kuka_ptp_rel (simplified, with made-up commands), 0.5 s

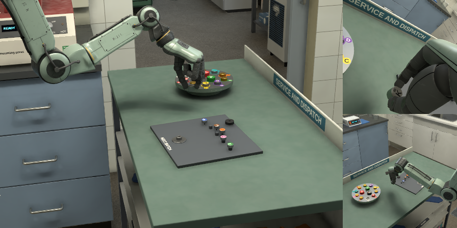R joints -12 10 103 -26 -81 38, 635 36 981, 4 -3 -100, 87 -50 5, 8, tips 20 36 149, 22 73 150, 8 53 77, -13 51 68. Torso joints 788. Base. Camera 75 -1654 1640, 25 88 -39, 96 -29 -3

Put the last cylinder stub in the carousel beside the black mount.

PTP_REL {A1 -10.00, A2 5.71, A3 -8.07, A4 0.75, A5 2.88, A6 -0.80}
GRIP(0.0)
